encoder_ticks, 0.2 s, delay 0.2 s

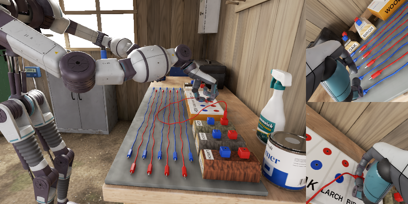R joints 65 9 -51 61 13 -71 41, 918 -33 83, 6 -15 -99, 100 -6 7, 0, tips 23 47 132, 29 71 135, 8 56 79. L joints 55 67 -67 114 26 -64 54, 641 391 79, 9 25 -96, -100 0 -9, 3, tips 24 -41 133, 27 -76 136, 8 -54 93. Torso joints 566. Base. Camera 741 -882 377, -9 94 -33, 100 9 0
2783,2149,1468,2737,2194,1236,2513,0,23,47,132,29,71,135,8,56,79,2678,2814,1288,3346,2348,1316,2661,3,24,-41,133,27,-76,136,8,-54,93,566,0,0,2048

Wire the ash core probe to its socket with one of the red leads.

2793,2155,1460,2748,2208,1221,2515,0,25,55,129,29,61,130,8,56,78,2676,2813,1286,3345,2348,1317,2661,3,24,-42,133,27,-77,136,8,-54,93,567,0,0,2048
